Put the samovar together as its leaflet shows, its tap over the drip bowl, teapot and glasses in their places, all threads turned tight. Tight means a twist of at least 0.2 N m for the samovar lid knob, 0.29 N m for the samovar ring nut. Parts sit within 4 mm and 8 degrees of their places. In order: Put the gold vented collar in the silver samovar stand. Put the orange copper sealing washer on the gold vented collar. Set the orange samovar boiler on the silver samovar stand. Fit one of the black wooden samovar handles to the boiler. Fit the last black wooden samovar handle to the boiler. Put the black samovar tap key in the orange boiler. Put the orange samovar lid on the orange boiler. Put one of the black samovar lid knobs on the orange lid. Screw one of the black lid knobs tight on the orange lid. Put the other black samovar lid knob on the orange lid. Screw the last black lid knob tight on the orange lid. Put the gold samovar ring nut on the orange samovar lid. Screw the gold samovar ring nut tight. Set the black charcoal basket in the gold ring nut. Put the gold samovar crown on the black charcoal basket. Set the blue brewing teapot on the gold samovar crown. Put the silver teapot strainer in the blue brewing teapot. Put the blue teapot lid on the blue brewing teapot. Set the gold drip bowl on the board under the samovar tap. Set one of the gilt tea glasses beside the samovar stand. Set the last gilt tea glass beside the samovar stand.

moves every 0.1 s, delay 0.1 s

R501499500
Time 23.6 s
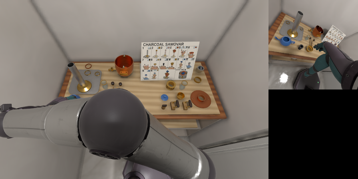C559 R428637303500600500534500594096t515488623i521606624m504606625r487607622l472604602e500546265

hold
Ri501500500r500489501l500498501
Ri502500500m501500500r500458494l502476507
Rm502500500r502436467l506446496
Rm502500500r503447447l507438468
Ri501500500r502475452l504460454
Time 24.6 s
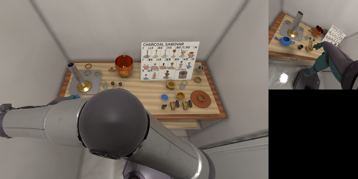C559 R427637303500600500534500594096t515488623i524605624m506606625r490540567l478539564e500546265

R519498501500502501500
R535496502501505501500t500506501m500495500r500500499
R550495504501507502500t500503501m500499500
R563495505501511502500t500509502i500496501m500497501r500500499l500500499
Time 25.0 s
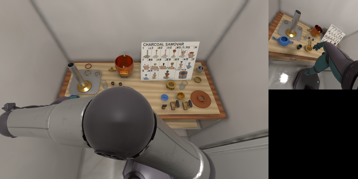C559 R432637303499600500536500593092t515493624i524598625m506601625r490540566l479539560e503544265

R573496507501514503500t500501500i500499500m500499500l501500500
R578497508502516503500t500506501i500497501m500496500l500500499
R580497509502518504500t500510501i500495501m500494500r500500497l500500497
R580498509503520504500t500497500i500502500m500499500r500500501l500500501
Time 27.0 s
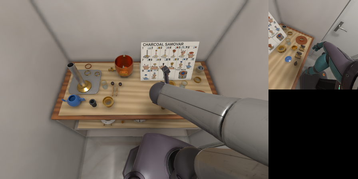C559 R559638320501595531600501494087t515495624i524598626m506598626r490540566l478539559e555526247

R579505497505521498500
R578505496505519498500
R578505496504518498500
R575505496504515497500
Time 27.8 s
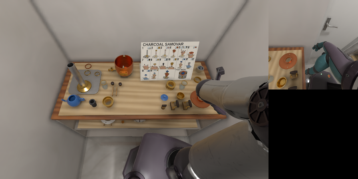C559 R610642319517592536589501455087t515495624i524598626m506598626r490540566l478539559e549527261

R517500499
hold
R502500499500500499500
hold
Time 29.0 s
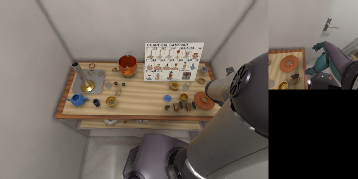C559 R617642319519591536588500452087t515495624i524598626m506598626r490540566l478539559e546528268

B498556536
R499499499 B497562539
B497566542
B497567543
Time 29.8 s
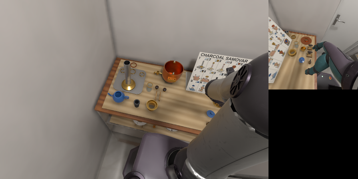C559 R618642319520591536588500452087t515495624i524598626m506598626r490540566l478539559e548528267

B498545529
B499536523
B500525516
B500513509
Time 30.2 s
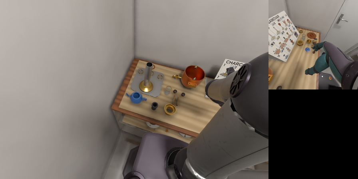C559 R618642318520591536588500452087t515495624i524598626m506598626r490540566l478539559e548528267

hold
hold
hold
hold
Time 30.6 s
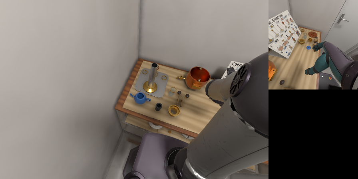C559 R618642318520591536588500452087t515495624i524598626m506598626r490540566l478539559e548528267

hold
hold
hold
hold
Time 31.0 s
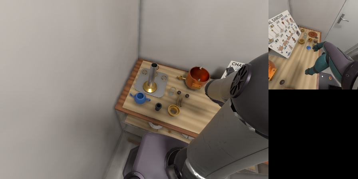C559 R618642319520591536588500452087t515495624i524598626m506598626r490540566l478539559e548528267

R500504499e500504500
R500511499e500512500
R500521499e500520501
R501528499e499526505
R501532499e498528507
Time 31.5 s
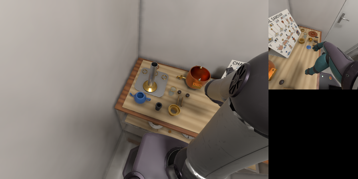C559 R618642319520591536588500452087t515495624i524598626m506598626r490540566l478539559e547528268

R501531499e498529506
R500529499e499528503
R500527499e500527501
R500525499e500526499
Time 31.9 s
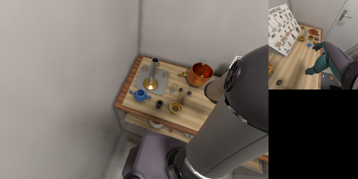C559 R618644319520591536588500452087t515495624i524598626m506598626r490540566l478539559e547529270

R500525499e500526499
R500523499e501525495
R501517499e503522490
R501509499
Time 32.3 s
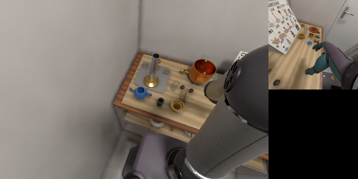C559 R618644319520591536588500452087t515495624i524598626m506598626r490540566l478539559e547528269

hold
hold
hold
R510504500
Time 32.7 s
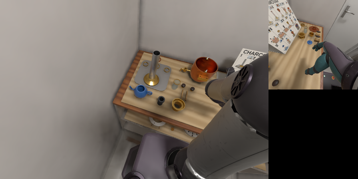C559 R618642319520591536588500452087t515495624i524598626m506598626r490540566l478539559e548528267

R521507500
R537512501501502500500
R549516501502504499500
R560519499503508498500
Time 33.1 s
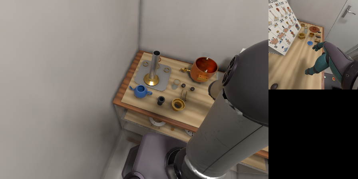C559 R623644319520591536588500452087t515495624i524598626m506598626r490540566l478539559e547530274

R567521497503511497500
R571522495504514497500
R572523495505516496500e532544563
R571525496506517496500e537547557
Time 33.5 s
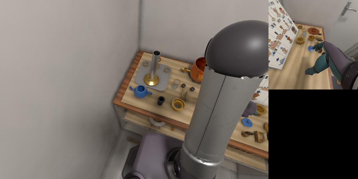C559 R645651319526589537582500442087t515495624i524598626m506598626r490540566l478539559e553539296

R570527499505517495500e540551551
R569530501505516495500
R567532503504516495500
R562531503504514496500
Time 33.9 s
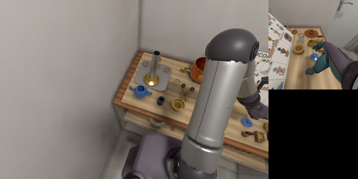C559 R669659319537586536569500428087t515495624i524598626m506598626r490540566l478539559e566555313

R554529504503511496500
R542525504502508497500
R530521504502505498500
R517513503
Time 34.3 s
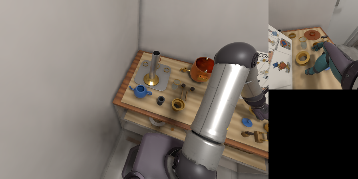C559 R688669320546583533559500419087t515495624i524598626m506598626r490540566l478539559e581569319

hold
hold
hold
hold
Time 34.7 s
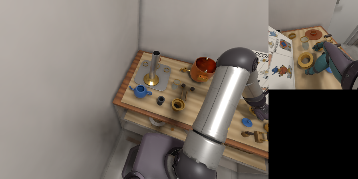C559 R693673321547582533557500418087t515495624i524598626m506598626r490540566l478539559e585573320

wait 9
R501501502
R504503505
R507508507
R509513507
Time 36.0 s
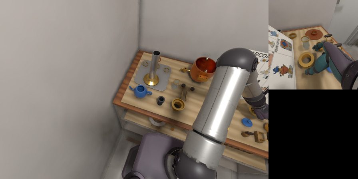C559 R693674322547582533557500418087t515495624i524598626m506598626r490540566l478539559e586574320

R509516507
R509517507
R508514505
R507511504
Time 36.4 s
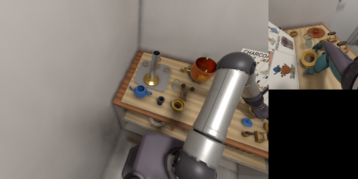C559 R696679325547582533557500418087t515495624i524598626m506598626r490540566l478539559e589579321

R504507502
hold
hold
hold
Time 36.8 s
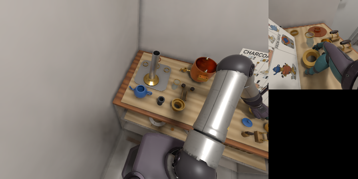C559 R698681326547582533557500418087t515495624i524598626m506598626r490540566l478539559e591582321

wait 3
Rt500506500i500497499m500496499
hold
Rt500506500i500496500m500495500
Rt500505500i500494500m500494500
Rt500506500i500494500
Rm500495500
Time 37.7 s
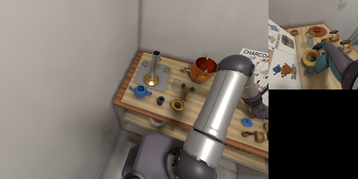C559 R698681326547582533557500418075t515502624i524593625m506592625r490540566l478539559e591582321

Rt500505500i500495500m500495500
Rt500505500i500494500m500495500
Rt500505500i500494500m500495500
Rt500505500i500499500m500495500
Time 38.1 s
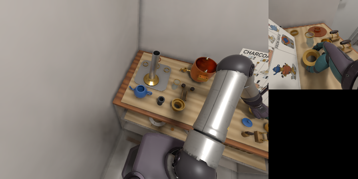C559 R698681326547582533557500418063t515508624i523587625m506586625r490540566l478539559e591582321

Rt500499500i500501500m500495500
Rt500499500m501495500
Rt500501500i500498500m501500500
Rt500510499i500494500m500497499r500501499l501500499
Rt501519498i500491500m500493499r500500497l501500497
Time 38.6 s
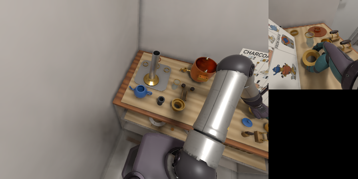C559 R698681326547582533557500418059t515509624i523586625m506581625r490540566l478539559e591582321

Rt501523497i499489500m499490498
Rm500490498r500500497
Rt502522497i499488499m500488498r500500497l501501498
R499496499l501501498
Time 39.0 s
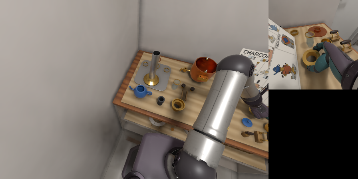C559 R698681326547582533557500418054t515512624i523583625m506580625r490540563l479539557e591582321

R499491499r500500497l501501498
R499487499t502523497r500500497l500500498e500489495
R500485499e500488494
R500487499r500501497l500500498e501490495
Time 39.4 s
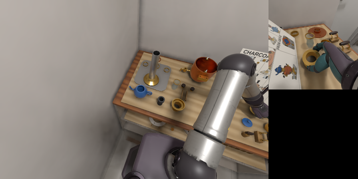C559 R698679326547582533557500418054t515512624i523582625m507580625r490540559l479540554e590580321

R500491499e500494497
Re501497498
Ri500490499r500501499l500501499
hold
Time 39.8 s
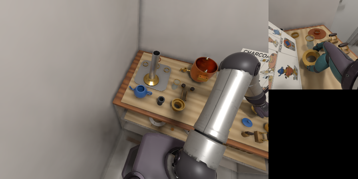C559 R698676326547582533557500418054t515512624i523582625m507580625r490541557l479540552e590578319

hold
Rm499489498r499501499l500501499
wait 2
R491493504500499500500
R482486509500497500500
R469475516500493500500
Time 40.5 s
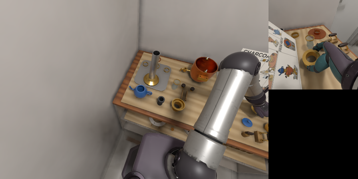C559 R697676327547582533557500418054t515512624i524582625m506580625r490542556l478542551e590577319

R459467520500489500500
R450460524500485500500
R445456526500482500500e449457488
R443455528500480500500e449456482
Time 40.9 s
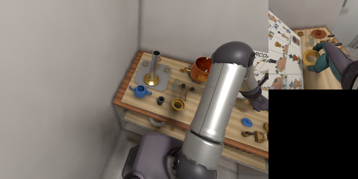C559 R683665334542582539567500426054t515512624i524582625m506580625r490542556l478542551e578568319

R442455528500478500500e452456475
R443455529500476500500
R443455529500474500500
R443454529500473501500
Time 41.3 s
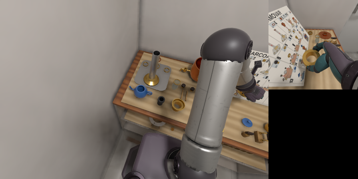C559 R663649344531582548584500446054t515512624i524582625m506580625r490542556l478542551e561553312

R443455529500471501500
R444455529500470501500
R445455530500469500500
R444455531500469501500
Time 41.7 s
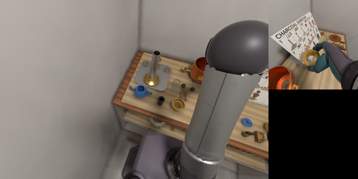C559 R643635354513582555597501477054t515512624i524582625m506580625r490542556l478542551e553539295

R444455531500469501500
R443456531500469500500
R441457531501468500500
R438461531501468500500
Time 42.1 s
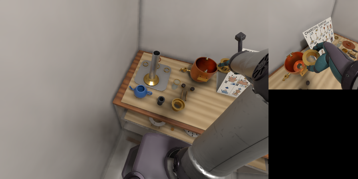C559 R623620365492583556599501512054t515512624i524582625m506580625r490542556l478542551e558529273

R435465530501468501500
R431472528500469501500
R428478525500470501500
R426485522500471501500
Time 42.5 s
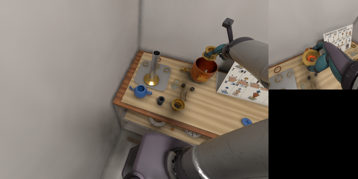C559 R601609374473583549588501547054t515512624i524582625m506580625r490542556l478542551e562527261

R424490520500472501500
R423496517500474501500
R422500515500475502500e514503507
R422504513500477502500e514504511
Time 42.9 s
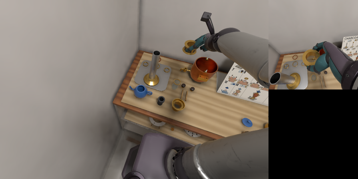C559 R574606380459583538569501572054t515512624i524582625m506580625r490542556l478542551e564527260

R424507511501480501500e512504515
R428510509501483501500t503523497r500501500e506504519
R435513507500486501500
R449515505500489501500
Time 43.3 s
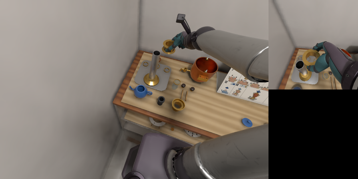C559 R549609384451583528551501586054t515512624i524582625m506580625r490542556l478542551e568528264

R464515503500493500500
R480511500500496500500
hold
hold
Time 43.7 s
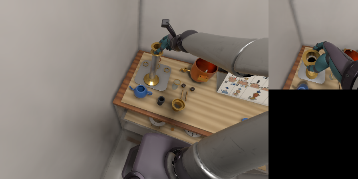C559 R537614384449583523543502590054t516512624i523582625m506580625r490543556l478542551e567530270

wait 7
R502498499
hold
hold
hold
